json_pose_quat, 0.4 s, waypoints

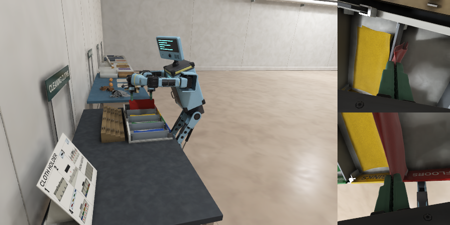R 361 101 154, 0 29 -96, 1 -96 -29, 2. L 551 103 153, 1 30 -95, 0 -95 -30, 2. Base. Camera 709 2076 743, -25 -91 -34, -97 25 4
{"right": {"position": [0.361, 0.101, 0.154], "rotation": [0.148, -0.989, -0.004, 0.000], "gripper": 0.002}, "left": {"position": [0.551, 0.103, 0.153], "rotation": [0.153, -0.988, 0.000, -0.003], "gripper": 0.002}, "base": [0.000, 0.000, 0.000]}

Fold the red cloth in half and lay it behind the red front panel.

{"right": {"position": [0.360, 0.106, 0.129], "rotation": [0.242, -0.970, -0.004, 0.000], "gripper": 0.003}, "left": {"position": [0.551, 0.108, 0.127], "rotation": [0.245, -0.970, 0.000, -0.001], "gripper": 0.003}}
